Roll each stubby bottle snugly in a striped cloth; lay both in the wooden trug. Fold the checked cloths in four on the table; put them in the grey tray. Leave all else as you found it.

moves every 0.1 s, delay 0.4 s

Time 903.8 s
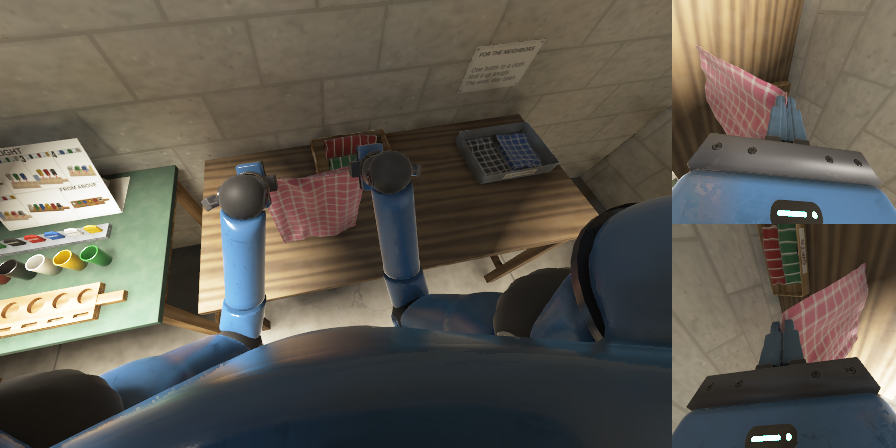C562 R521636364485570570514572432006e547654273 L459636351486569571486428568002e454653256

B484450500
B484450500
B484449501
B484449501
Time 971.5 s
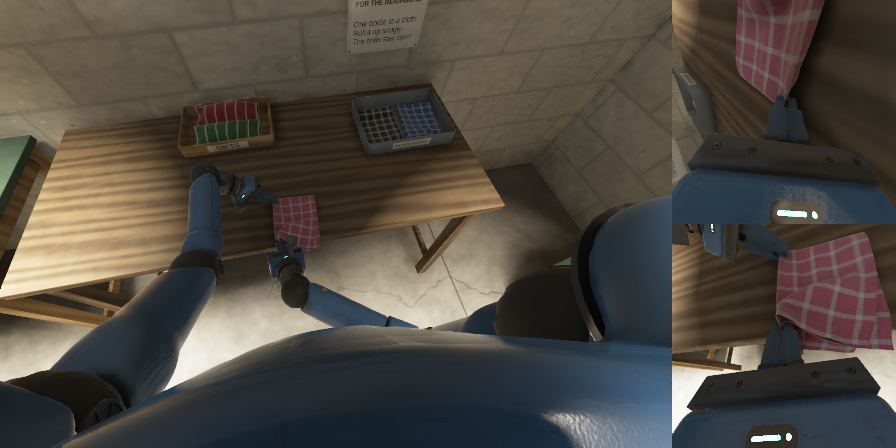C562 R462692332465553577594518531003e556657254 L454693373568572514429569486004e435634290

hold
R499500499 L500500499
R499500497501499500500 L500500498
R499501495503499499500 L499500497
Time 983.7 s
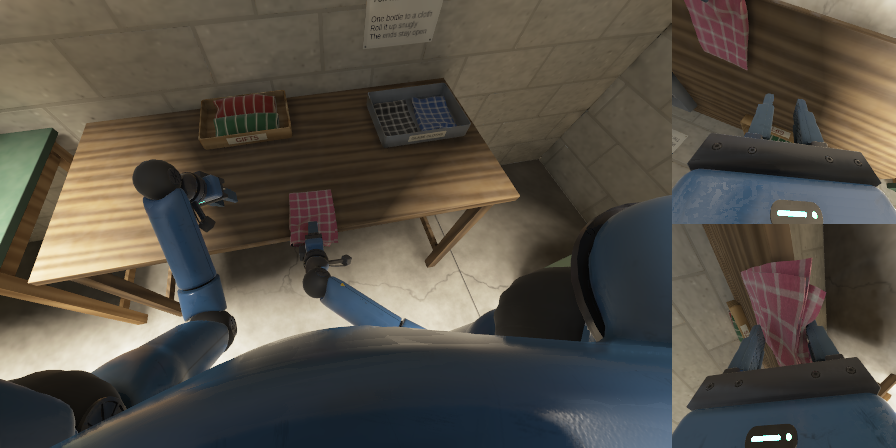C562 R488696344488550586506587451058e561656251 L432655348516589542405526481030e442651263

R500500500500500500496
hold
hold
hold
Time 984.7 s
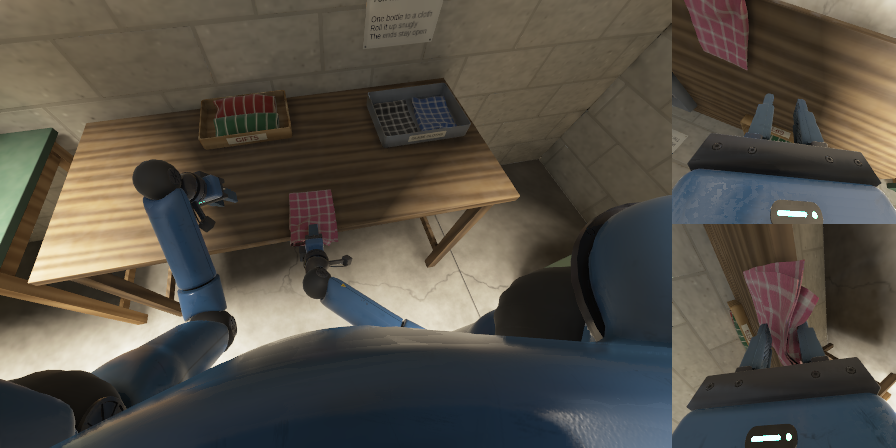C562 R488695343488550586506587451032e562656250 L432655348516589542405526481030e442651263

R501502496
R501502497500500500497
R500502500
R500502503500500500496
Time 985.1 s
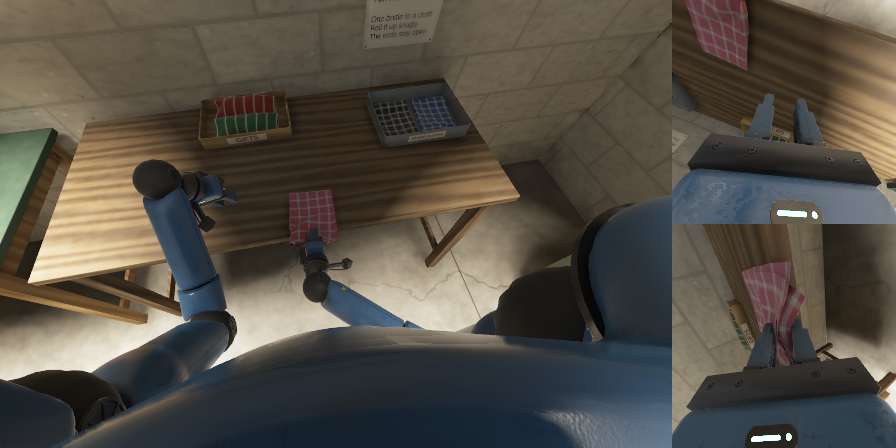C562 R488695341488550586506587451020e563656250 L432655348516589542405526481030e442651263

R500502504
R500502503500500500495
hold
R499500500500500500497
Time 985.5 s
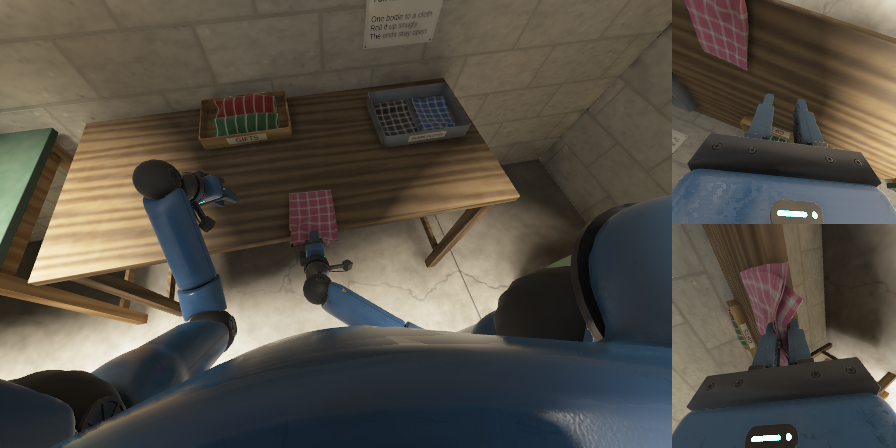C562 R489696341488550586506587451014e564656250 L432655348516589542405526481030e442651263

R499501500
R500501500
hold
hold
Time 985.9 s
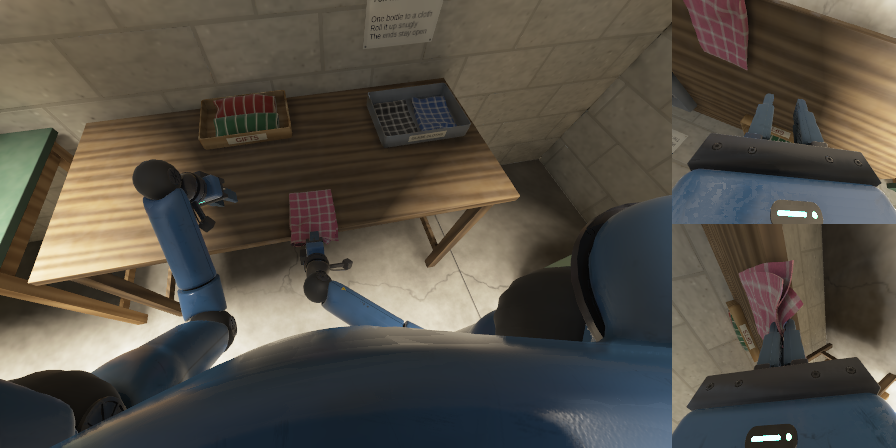C562 R489696342488550586507587451008e563656250 L432655348516589542405526481030e442651263

R500500499
hold
hold
hold
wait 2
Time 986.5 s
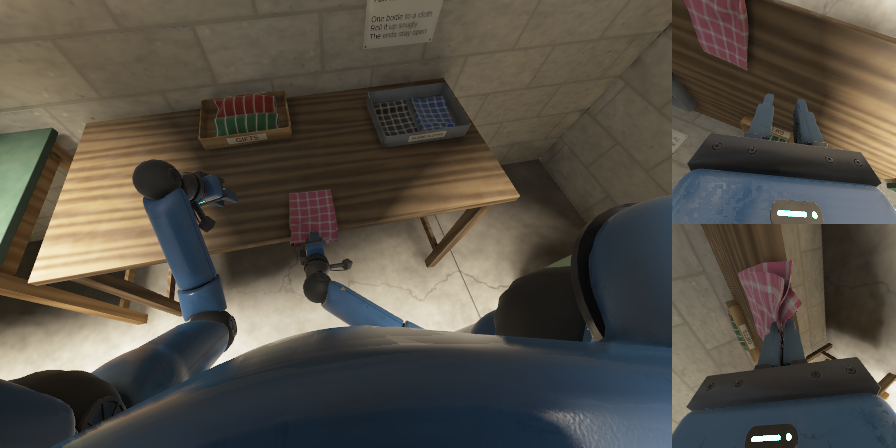C562 R488697342488550586506587451008e563656250 L432655348516589542405526481030e442651263

hold
hold
R500500500
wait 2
R500498501
R500495501499500500500
R500491503498500500500
R500487504498500499500
R499483505498500499500
R499481506497500500500
R500481507497500500500
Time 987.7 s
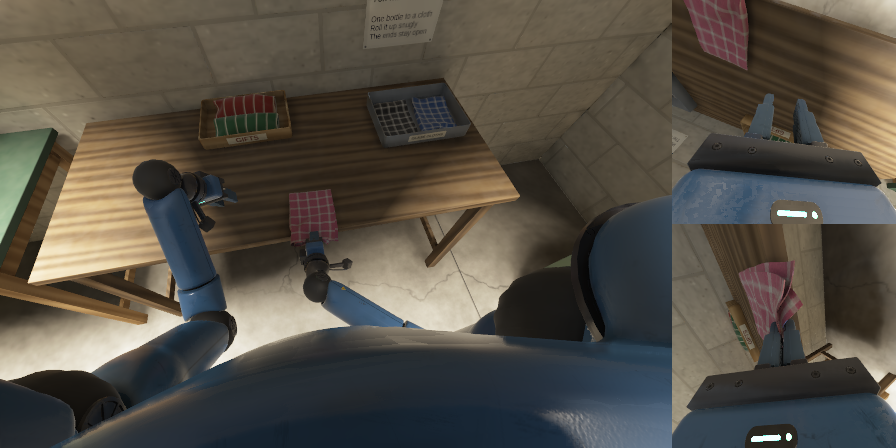C562 R488696342488550586506586450008e563656250 L432655348516589542405526481030e442651263

R499482508498500499500
R499482508498500499500
R499481509498501500500
R499481509498500500500
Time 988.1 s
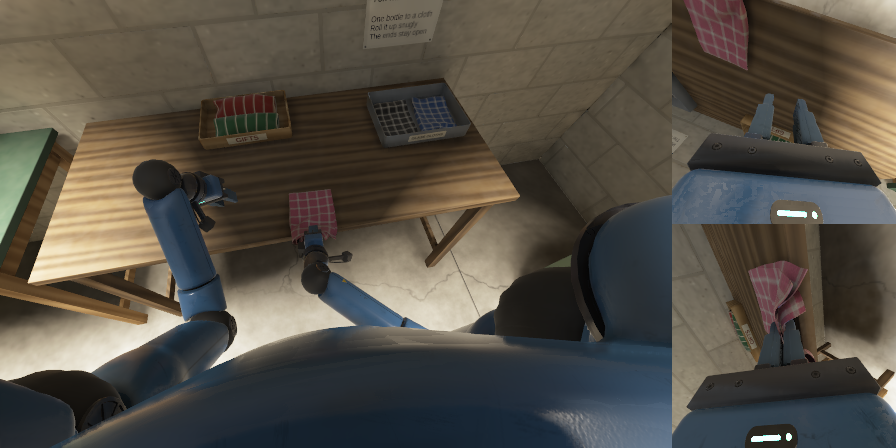C562 R488689344489554584507584447008e561656251 L432655348516589542405526481030e442651263

R499482509498500500500
R499482509498500500500
R499482509498500499500
R500482509
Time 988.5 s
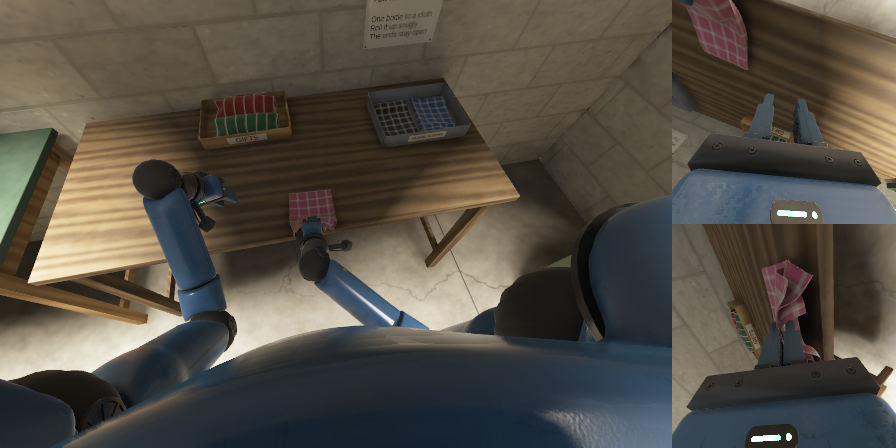C562 R488681348489557582507582444008e558657253 L432655348516589542405526481030e442651263

R500482509499500500500
R499482510499500500500
R499483511
R499482511499500500500
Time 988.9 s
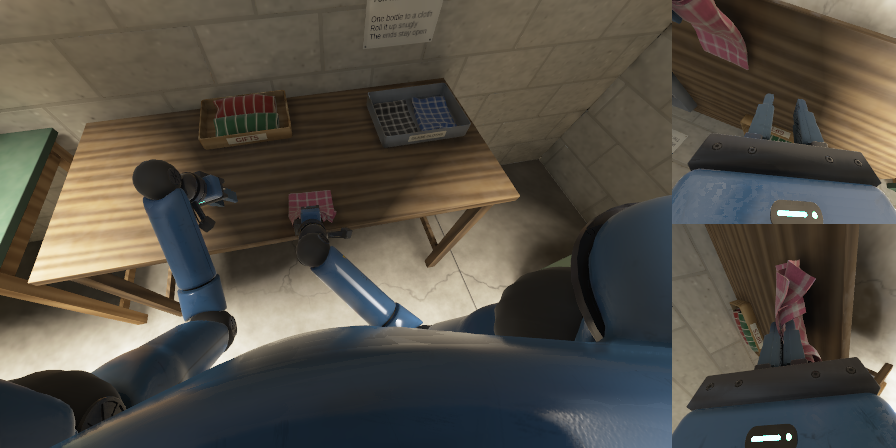C562 R487673352490559580508580441008e554656256 L432655348516589542405526481030e442651263

R500482511
R500482511499500500500
R499483511
R499483511
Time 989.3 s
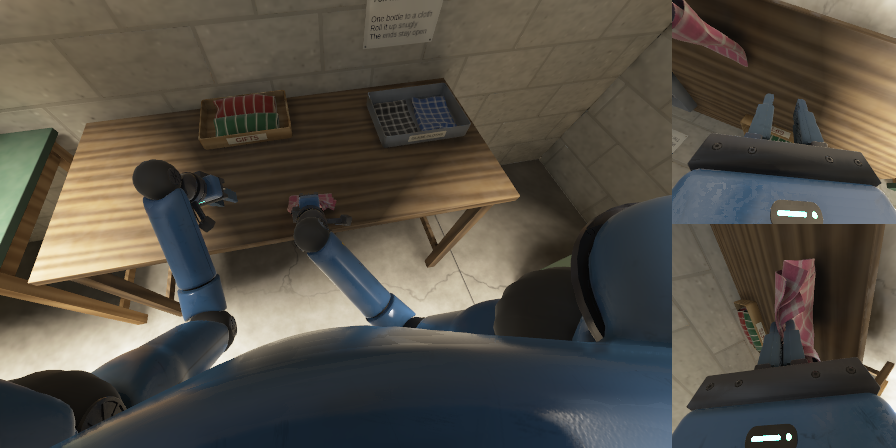C562 R487665357490561579508580440008e550656260 L432655348516589542405526481030e442651263

R500483511499500500500
R500484510
R500486508
R500490506
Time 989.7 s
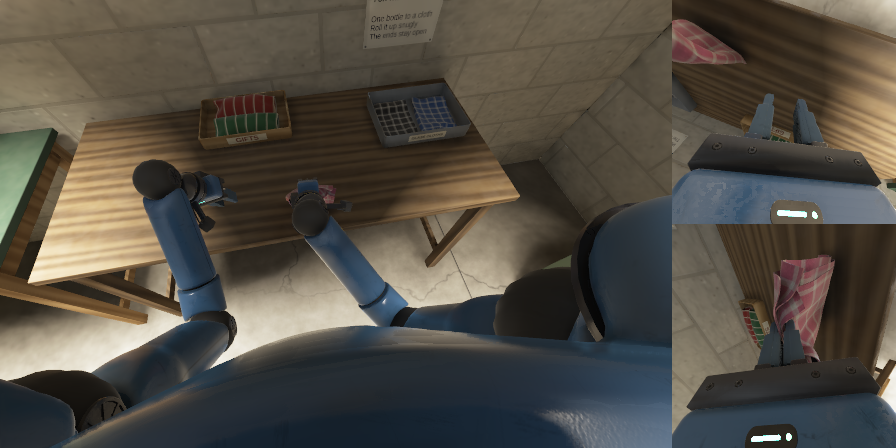C562 R487657361489562578508579439008e545655265 L432655348516589542405526481030e442651263

R500495503
R500497501
hold
hold
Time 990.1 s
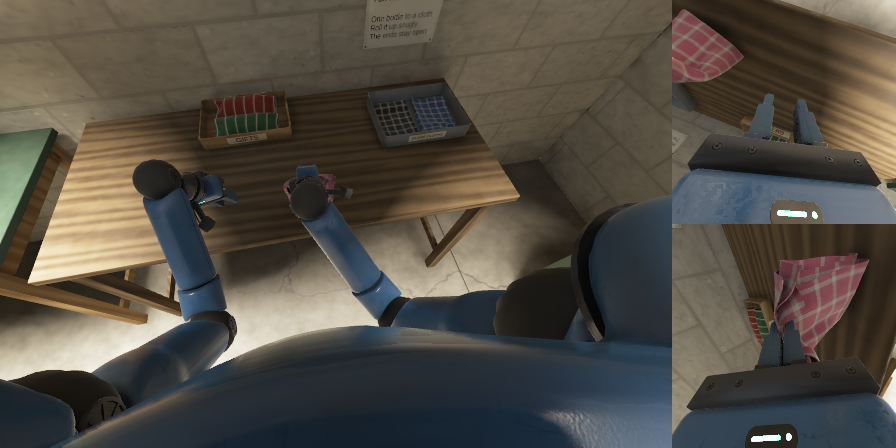C562 R487650366489562577508578438008e541654270 L432655348516589542405526481030e442651263

hold
hold
hold
hold
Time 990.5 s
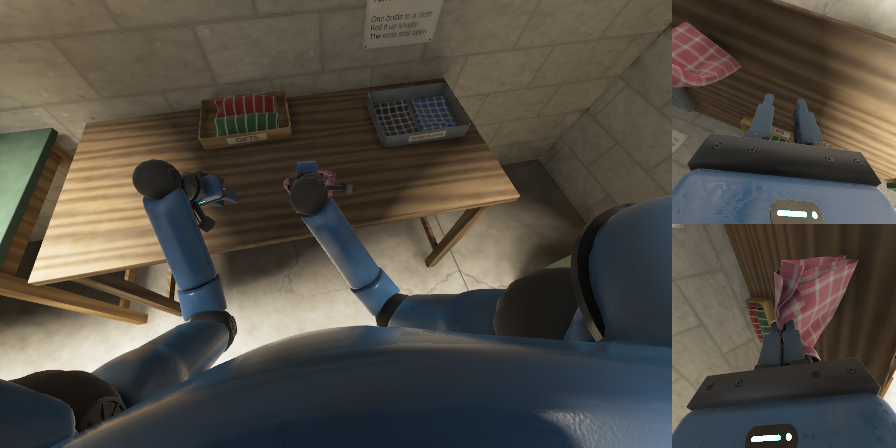C562 R487649367490562577508578438008e540653272 L432655348516589542405526481030e442651263

hold
R500500500
hold
hold
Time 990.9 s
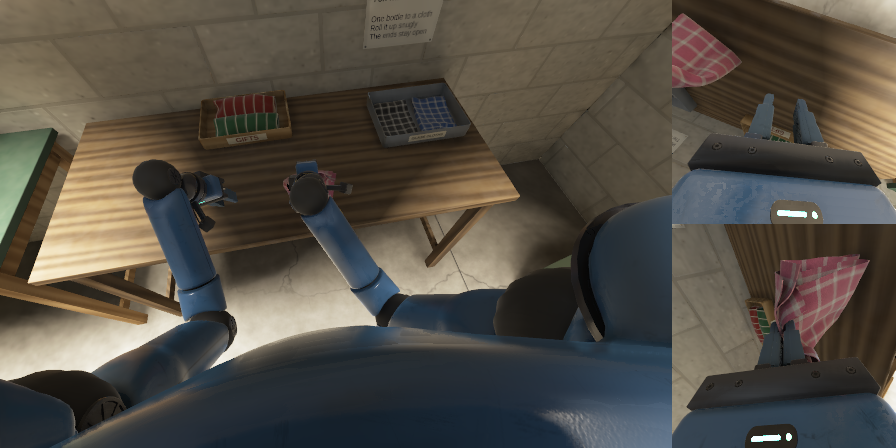C562 R487649367489562577508578438008e540653272 L432655348516589542405526481030e442651263

hold
hold
hold
hold
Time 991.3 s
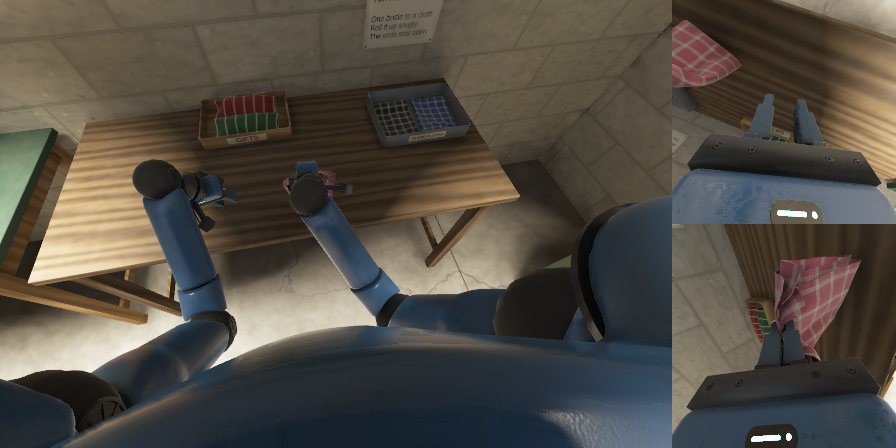C562 R487649367489562577508578438008e540653272 L432655348516589542405526481030e442651263

hold
hold
hold
hold
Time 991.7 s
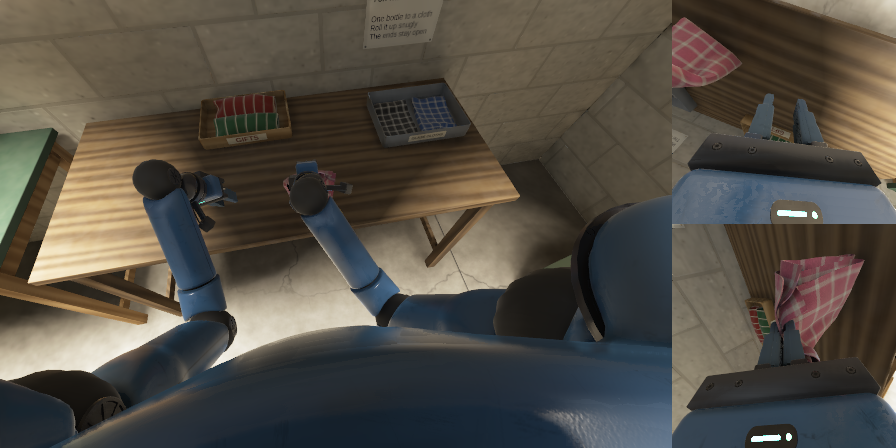C562 R487649367489562577508578438008e540653272 L432655348516589542405526481030e442651263

hold
hold
hold
hold
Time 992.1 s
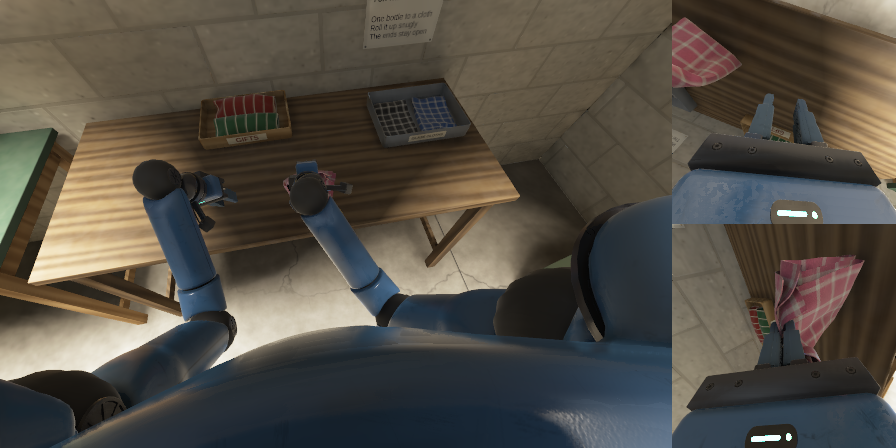C562 R487649367489562577508578438008e540653272 L432655348516589542405526481030e442651263

hold
hold
hold
hold
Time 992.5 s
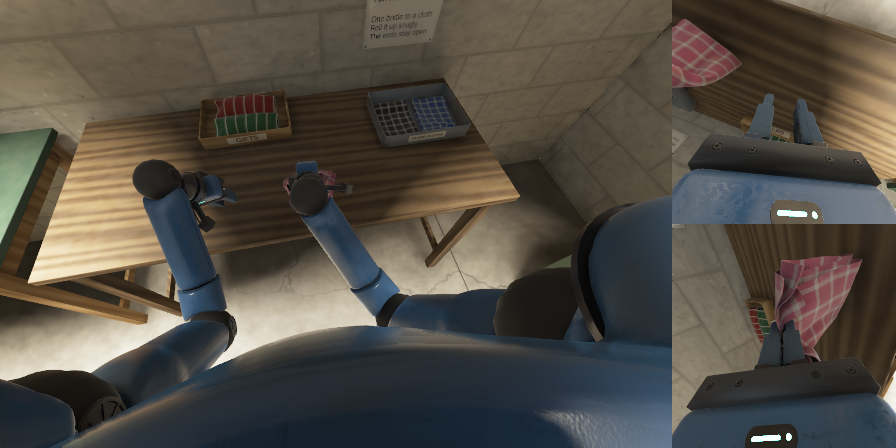C562 R487649367489562577508578438008e540653272 L432655348516589542405526481030e442651263

hold
hold
hold
hold
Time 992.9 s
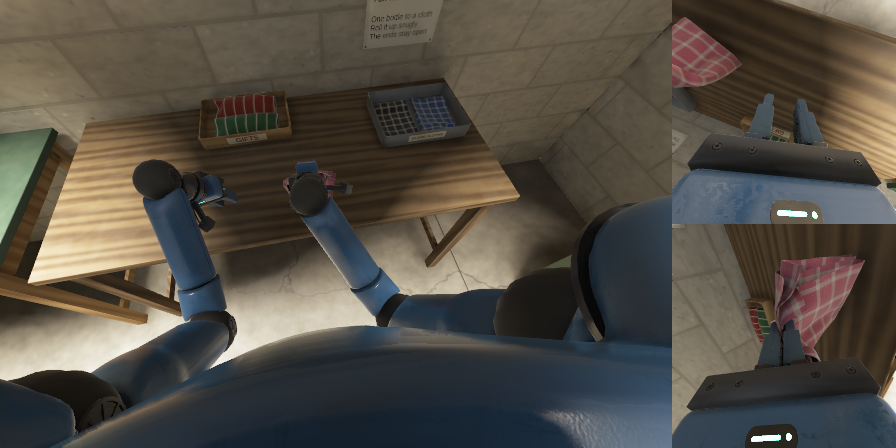C562 R487649367489562577508578438008e540653272 L432655348516589542405526481030e442651263

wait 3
R501498502
R502495504499500500500
R504492508
R506489511
R508487514500499499500
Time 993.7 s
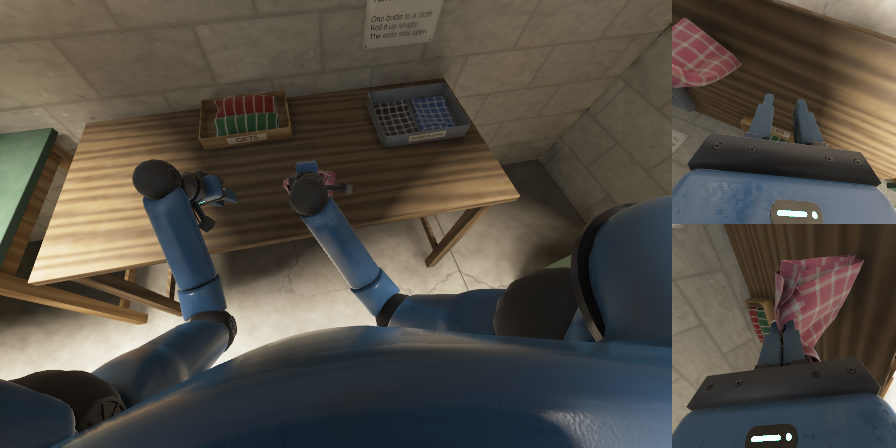C562 R487649367489562577508578438008e540653272 L432655348516589542405526481030e442651263

R508484516
R509484517500499500500
R509484517499499500500
R509483517
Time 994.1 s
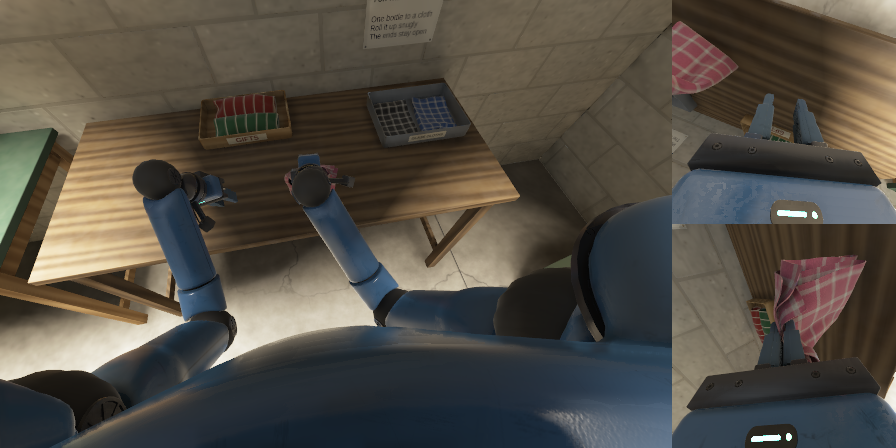C562 R488646370489563577508578437008e539652275 L432655348516589542405526481030e442651263

R509483517
R509485518500499500500
R509487519
R511490520500499500500
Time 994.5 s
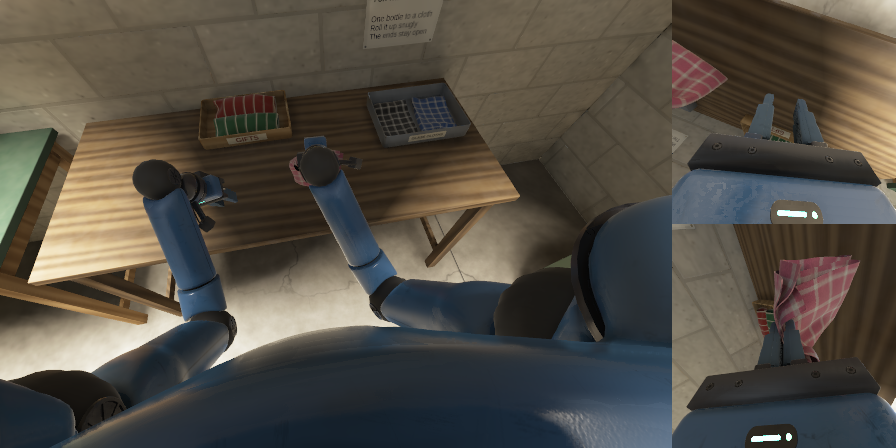C562 R492639378488564576510577437008e536650282 L432655348516589542405526481030e442651263

R513493522
R513496524
R513498525500499500500
R514498525
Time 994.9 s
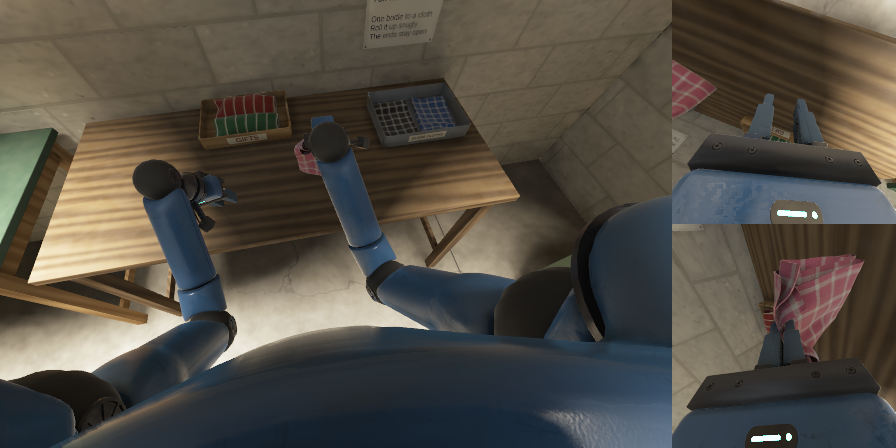C562 R496632386488564576510577437008e535646290 L432655348516589542405526481030e442651263

R514498525
R514498525
R514498526500499500500
R514498525
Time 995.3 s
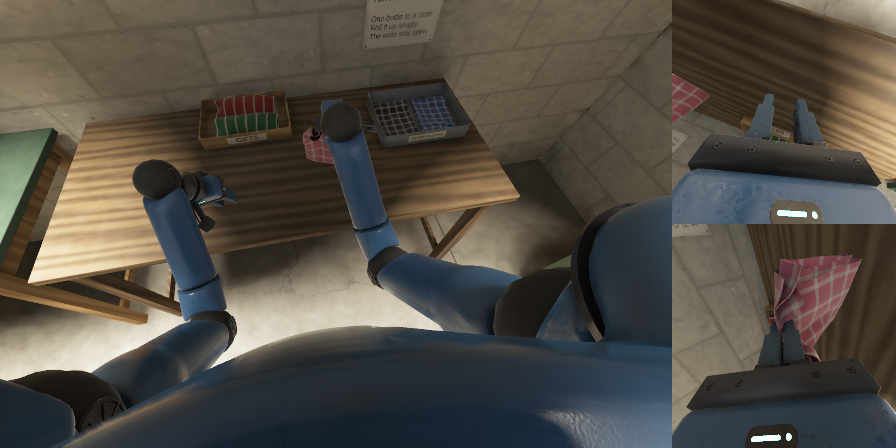C562 R502630397487564576511577437008e536643297 L432655348516589542405526481030e442651263

R514498525
R514498525
R514498525500499500500
R513498522
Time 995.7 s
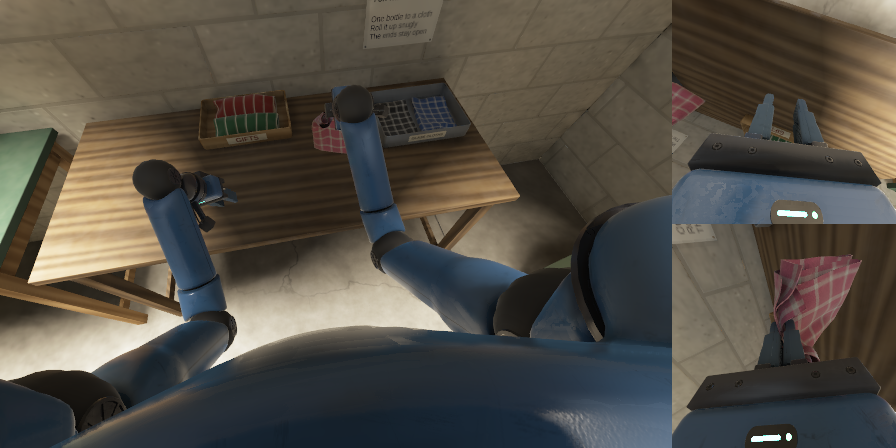C562 R508630409486564575512577437008e538639304 L432655348516589542405526481030e442651263

R510499519501499500500
R507499513
R505498507
R502499503
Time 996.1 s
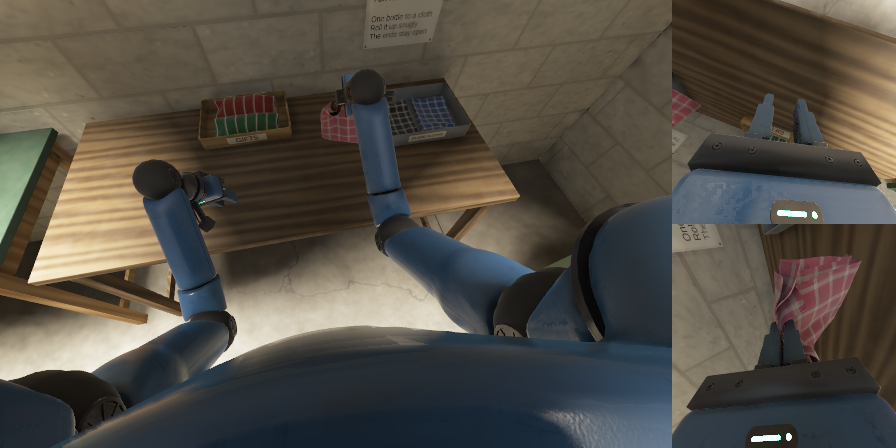C562 R514629420485565575512576437008e541634311 L432655348516589542405526481030e442651263

hold
hold
hold
hold
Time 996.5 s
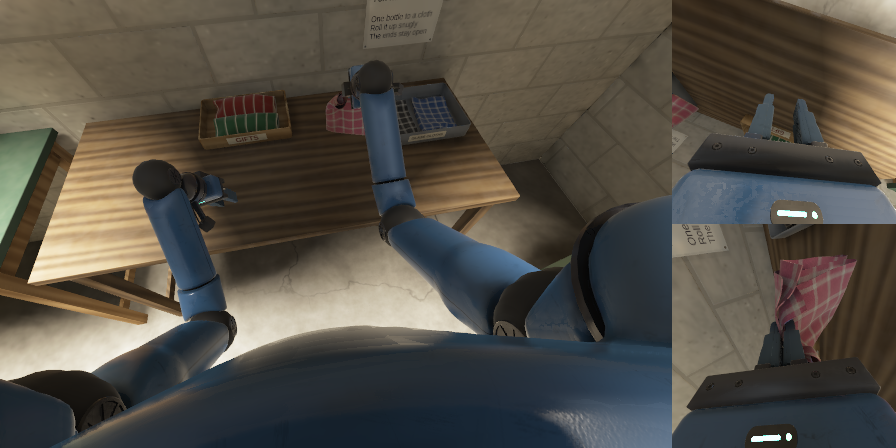C562 R517629426485564575513577437008e542631315 L432655348516589542405526481030e442651263

hold
B503497500
B508491500
B513485500
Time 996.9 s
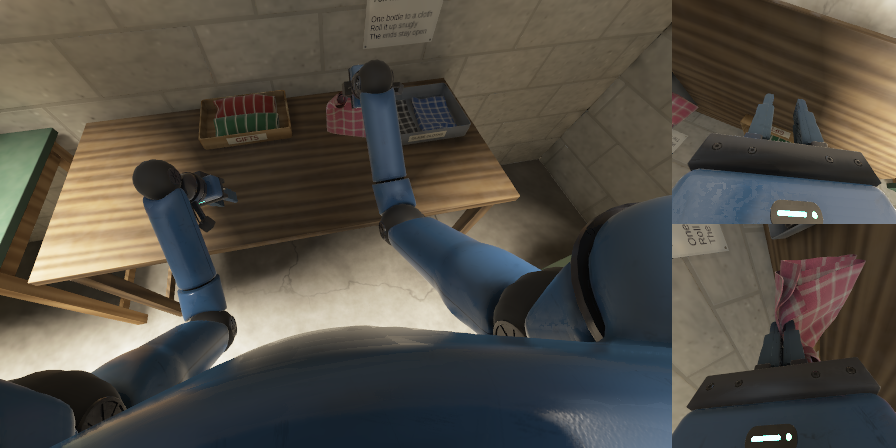C562 R517629427485564575513577437008e543631315 L432655348516589542405526481030e442651263

R503502503499500500500 B517479500
B521475500
B525471500
B528468500
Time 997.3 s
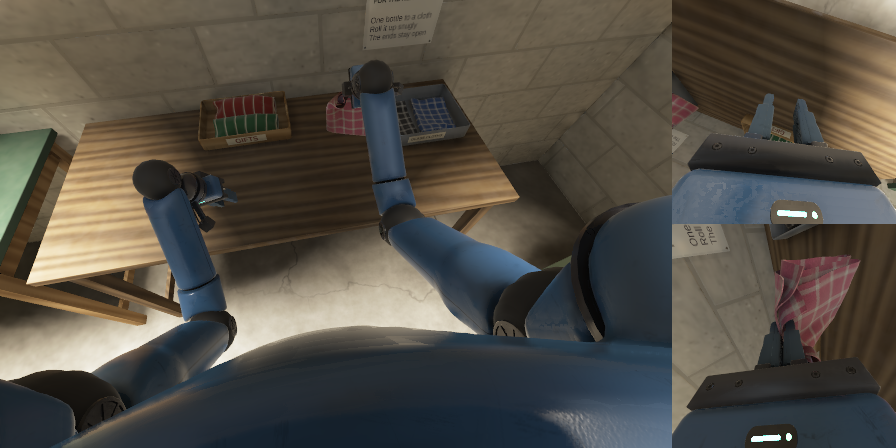C562 R518628427485564576513577438008e543631316 L433655349516589542405526481030e443651264

B529465500
B531463500
B532462500
B532462500
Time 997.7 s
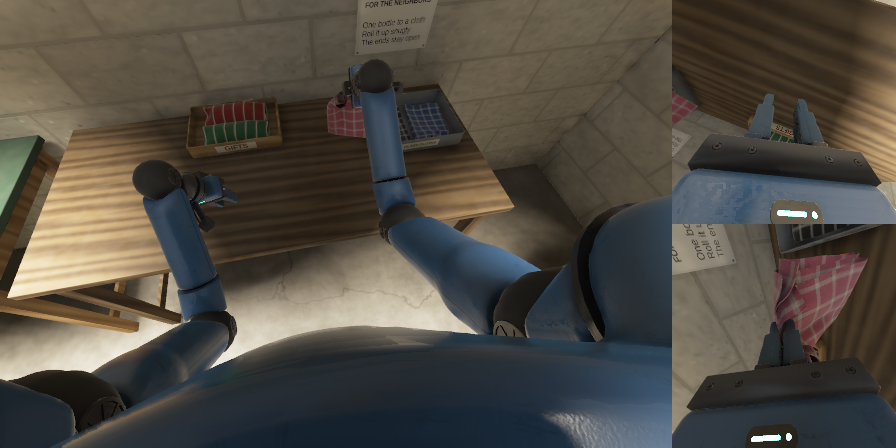C562 R518629427485564575513577437008e542631315 L432655348516589542405526481030e442651263

B531462500
B531463500
B529466500
B526469499
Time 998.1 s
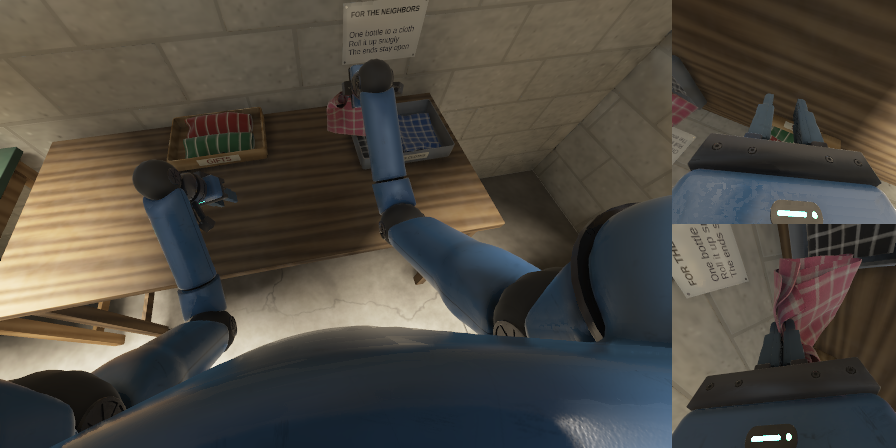C562 R518629427485564575513577437008e543631316 L432655348516589542405526481030e442651263

B523473499
B520477500
B516482500
B511487500
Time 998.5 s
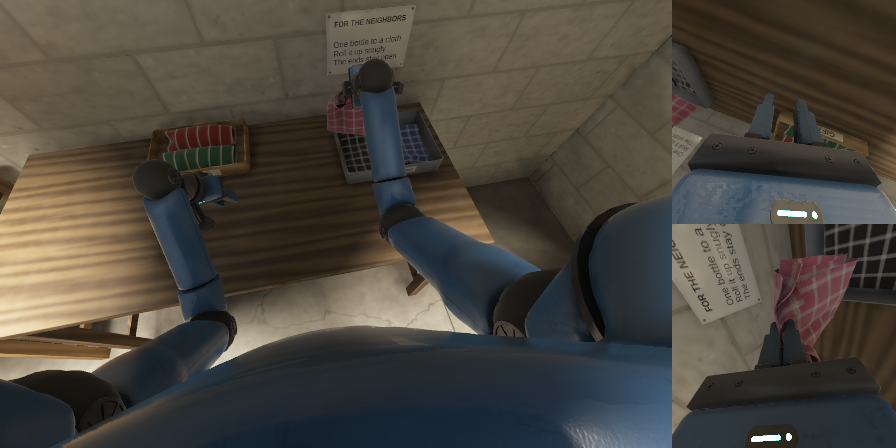C562 R517629427485564575513576437008e542631315 L432655348516590541405526481030e441651263

B506492500
hold
hold
hold
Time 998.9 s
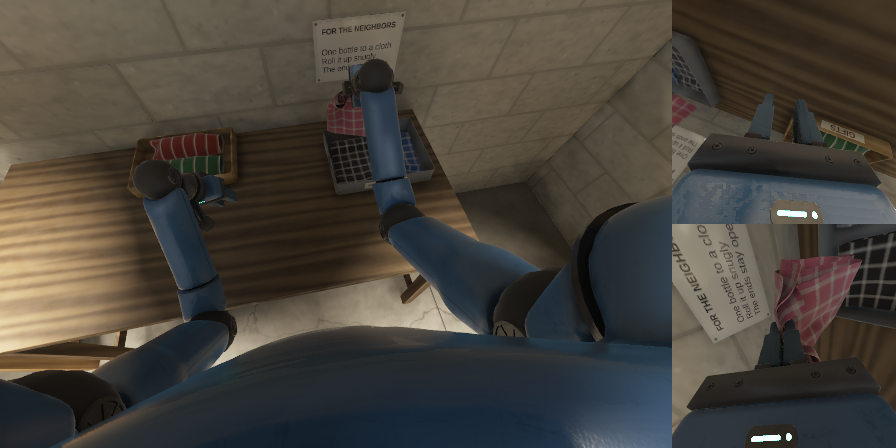C562 R517629427485564575513576437008e542631315 L432655348516590541405526481030e441651262

hold
hold
hold
hold
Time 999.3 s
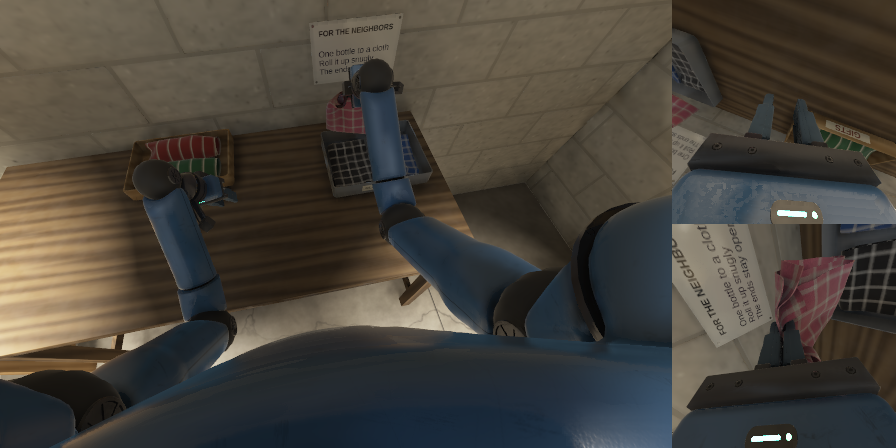C562 R517629427485564575513576437008e542631315 L432655348516590541405526481030e442651263

hold
hold
hold
hold
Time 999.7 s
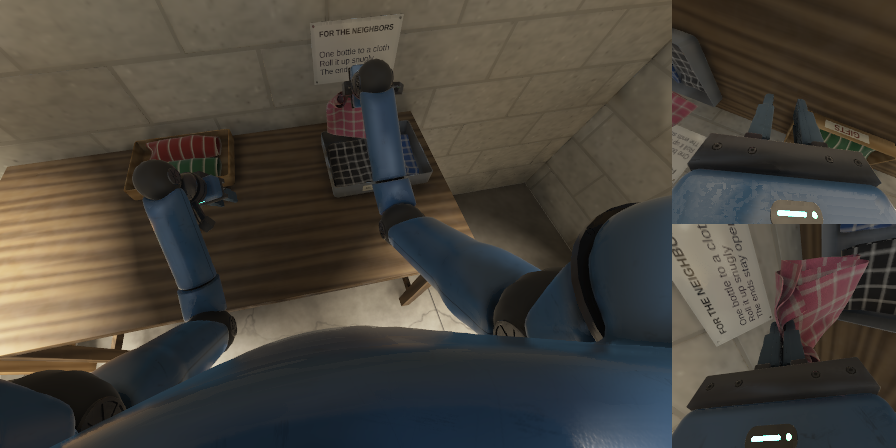C562 R518629427485564575513577437008e542631315 L432655348516590542405526481030e442651263

hold
hold
hold
hold
